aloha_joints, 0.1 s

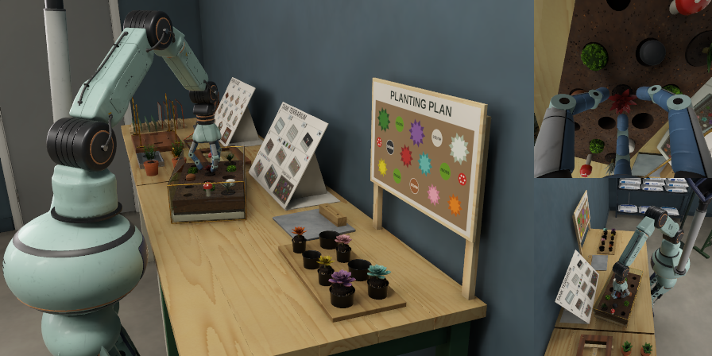R joints -49 41 90 -4 46 70, 364 421 104, 0 0 -100, 95 -31 0, 46, tips 0 -30 145, 27 15 146, -27 15 145. Torso joints 317. Base. Camera 60 -1293 626, 27 91 -32, 95 -30 -4
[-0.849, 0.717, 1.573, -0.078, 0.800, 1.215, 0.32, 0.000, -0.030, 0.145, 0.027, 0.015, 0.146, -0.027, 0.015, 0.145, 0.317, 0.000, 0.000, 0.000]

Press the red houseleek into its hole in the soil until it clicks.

[-0.848, 0.736, 1.567, -0.081, 0.788, 1.216, 0.22, 0.000, -0.017, 0.141, 0.009, 0.006, 0.138, -0.010, 0.006, 0.138, 0.317, 0.000, 0.000, 0.000]
